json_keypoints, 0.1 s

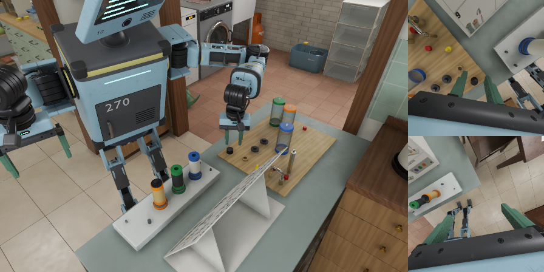R 391 -331 1184, 0 0 -100, 0 -100 0, 110. L 399 280 958, 0 0 -100, -64 -77 0, 38. Base. Camera 1023 -263 1650, -65 42 -63, 56 83 -2
{"right": {"points": [391.0, -331.1, 1303.8, 391.2, -265.9, 1183.8, 391.5, -395.9, 1183.7]}, "left": {"points": [398.7, 280.0, 1077.9, 380.3, 257.3, 957.9, 417.5, 302.2, 957.9]}, "base": [0.0, 0.0, 0.000]}

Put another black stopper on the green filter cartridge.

{"right": {"points": [391.2, -331.1, 1303.5, 391.3, -266.0, 1183.5, 391.6, -396.0, 1183.4]}, "left": {"points": [395.5, 330.0, 1065.9, 377.2, 307.7, 945.8, 414.3, 352.7, 945.9]}, "base": [-0.2, 0.1, 0.000]}
